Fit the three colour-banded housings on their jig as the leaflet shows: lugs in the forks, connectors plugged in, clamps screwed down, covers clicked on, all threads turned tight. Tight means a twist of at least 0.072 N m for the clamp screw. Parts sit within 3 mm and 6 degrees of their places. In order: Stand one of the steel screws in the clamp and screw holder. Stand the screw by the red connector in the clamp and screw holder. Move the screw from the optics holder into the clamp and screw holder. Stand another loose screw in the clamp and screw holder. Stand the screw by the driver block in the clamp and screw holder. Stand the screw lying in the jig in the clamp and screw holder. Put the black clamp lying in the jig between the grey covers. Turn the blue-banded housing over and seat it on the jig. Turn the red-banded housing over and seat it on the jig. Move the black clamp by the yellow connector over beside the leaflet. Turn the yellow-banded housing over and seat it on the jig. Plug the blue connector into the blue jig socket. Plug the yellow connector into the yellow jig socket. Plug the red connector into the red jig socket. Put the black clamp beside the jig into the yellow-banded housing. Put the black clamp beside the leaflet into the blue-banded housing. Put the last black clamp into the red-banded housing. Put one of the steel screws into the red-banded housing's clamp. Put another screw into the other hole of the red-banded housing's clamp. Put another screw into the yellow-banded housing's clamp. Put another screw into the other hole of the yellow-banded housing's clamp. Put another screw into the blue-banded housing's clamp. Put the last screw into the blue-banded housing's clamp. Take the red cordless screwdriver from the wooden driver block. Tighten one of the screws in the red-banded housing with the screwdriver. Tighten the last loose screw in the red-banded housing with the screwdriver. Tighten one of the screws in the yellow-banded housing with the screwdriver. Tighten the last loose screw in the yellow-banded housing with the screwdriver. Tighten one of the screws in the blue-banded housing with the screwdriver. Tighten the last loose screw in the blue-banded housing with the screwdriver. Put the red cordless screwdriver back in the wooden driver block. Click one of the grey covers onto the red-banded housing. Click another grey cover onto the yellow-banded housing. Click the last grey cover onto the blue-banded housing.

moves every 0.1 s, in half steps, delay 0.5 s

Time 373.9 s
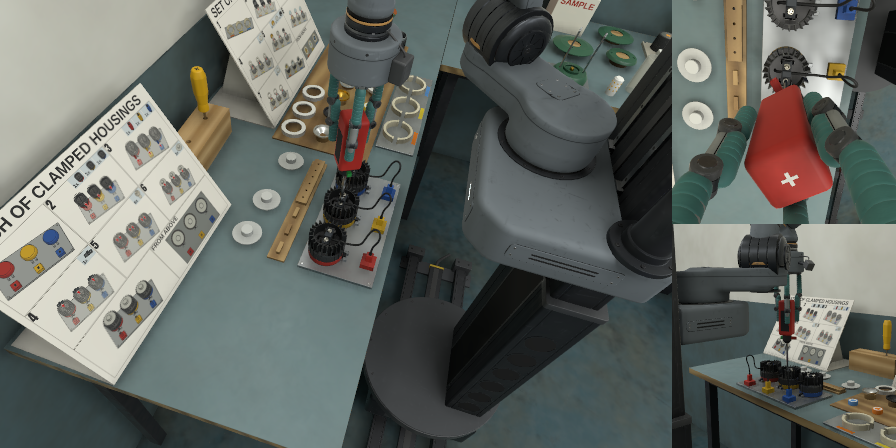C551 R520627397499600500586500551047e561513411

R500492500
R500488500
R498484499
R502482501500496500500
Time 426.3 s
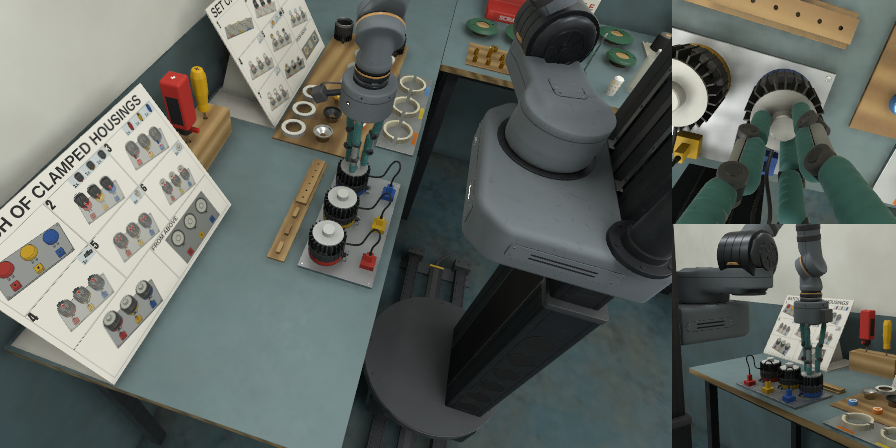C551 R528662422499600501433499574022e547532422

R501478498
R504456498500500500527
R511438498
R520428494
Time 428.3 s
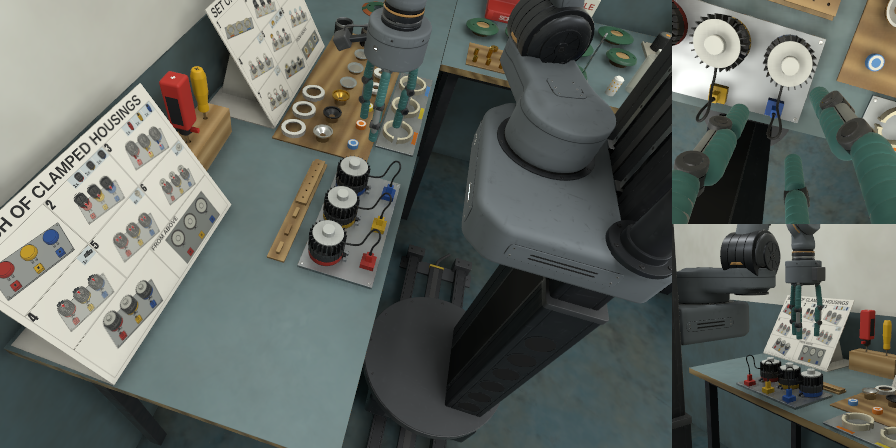C551 R535634420499600501433499574060e574515421

hold
hold
hold
hold
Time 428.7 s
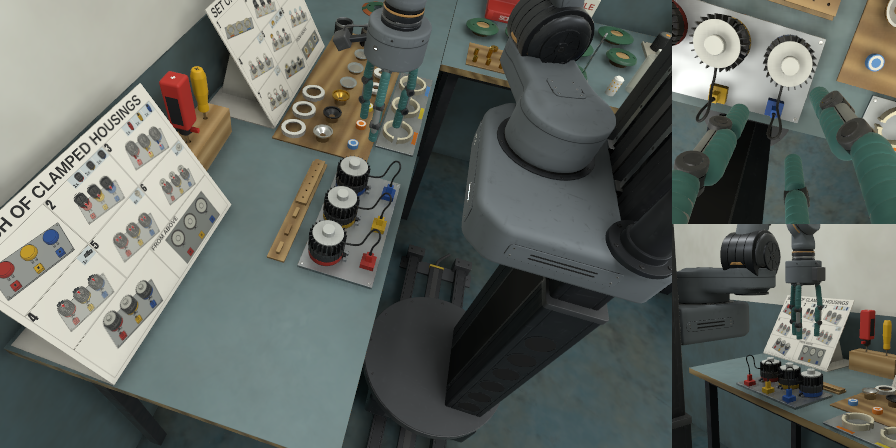C551 R535634420499600501433499574060e574515421

done
